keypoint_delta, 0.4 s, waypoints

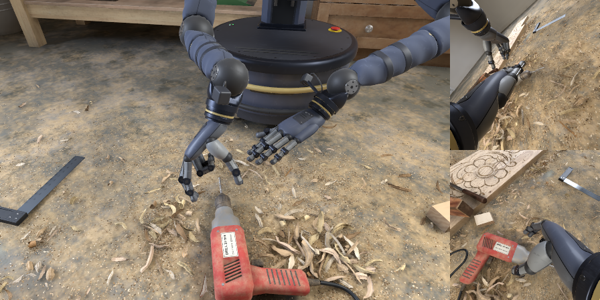R -23 432 421, 35 83 -44, -93 34 -10, 83, tips 15 -2 124, 24 96 125, 6 96 125, -10 40 66, -22 39 60. L 143 476 572, -16 98 -9, 88 18 43, 28, tips 56 -104 74, 27 -141 101, 5 -153 102, -17 -145 97, -40 -123 85. Camera 586, 0 62 78, 100 1 0

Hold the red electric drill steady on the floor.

R500556500505498500497501500t500500501i500500500m500500500r500500500l500500500 L500556500495499498503500502t498499500i500497497m500500500r500500500l500500501
